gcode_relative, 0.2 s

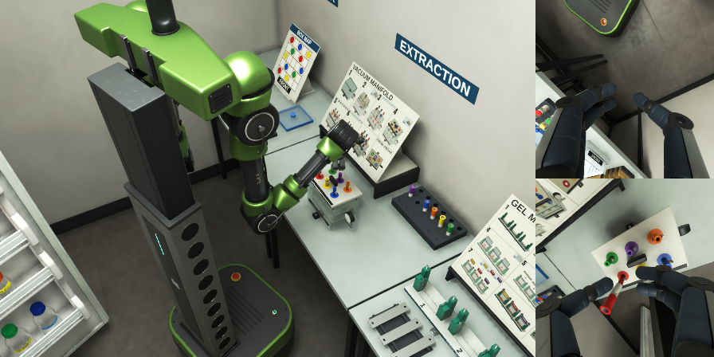R 439 -217 1042, 11 12 -99, -66 -73 -17, 27, tips 0 -23 129, 12 22 131, -12 22 131. L 203 482 946, 7 -12 -99, -50 86 -14, 22, tips 0 20 146, 12 -19 146, -12 -18 146. Base. Camera -482 -950 2148, 45 54 -71, 72 -69 -7

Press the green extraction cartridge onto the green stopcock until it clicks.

T1 G91 G1 X15.5 Y-41.2 Z-21.1 A-0.3 B0.3 C-5.6 S27.4
T2 G91 G1 X0.0 Y0.0 Z0.0 A0.0 B0.0 C0.0 S22.3
